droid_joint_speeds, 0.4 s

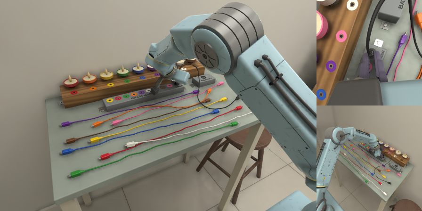R joints -31 48 -32 83 -34 48 73, 703 19 836, 32 -56 -77, -86 -51 0, 11. Torso joints 374. Base. Camera 91 419 1244, 71 -38 -60, -45 -89 2

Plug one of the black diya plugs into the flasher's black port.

[0.01, 0.00, 0.01, -0.01, 0.00, 0.01, -0.01, 0.64, 0.000, 0.000, 0.000, 0.000]
